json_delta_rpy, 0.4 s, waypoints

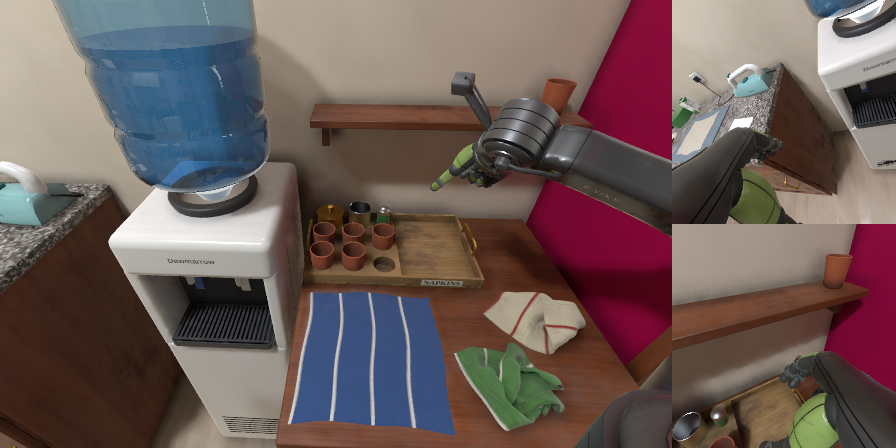R 459 -480 254, 56 13 -82, 22 -97 0, 71, tips 15 4 124, 23 90 125, 7 90 125, -10 40 66, -21 39 60. L 427 283 255, 0 0 -100, -100 0 0, 96, tips 15 12 123, 21 -106 124, 4 -106 125, -13 -107 122, -28 -104 102. Base. Head -28 38. Camera 97 -41 554, 69 -37 -62, -47 -88 0

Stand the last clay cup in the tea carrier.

{"right": {"position": {"x": -30.3, "y": -133.8, "z": 92.6}, "rotation": {"roll": 1.2, "pitch": -2.9, "yaw": -6.2}, "grip": 0.75, "thumb": {"thumb_x": 0.0, "thumb_y": -1.0, "thumb_z": 0.0}, "index": {"index_x": 0.0, "index_y": 0.2, "index_z": 0.0}, "middle": {"middle_x": 0.0, "middle_y": 1.0, "middle_z": 0.0}, "ring": {"ring_x": -0.1, "ring_y": 0.2, "ring_z": -0.3}, "little": {"little_x": 0.2, "little_y": 0.0, "little_z": 0.1}}, "left": {"position": {"x": -0.2, "y": -0.3, "z": 0.2}}, "head": {"pan": 0.0, "tilt": 0.1}}
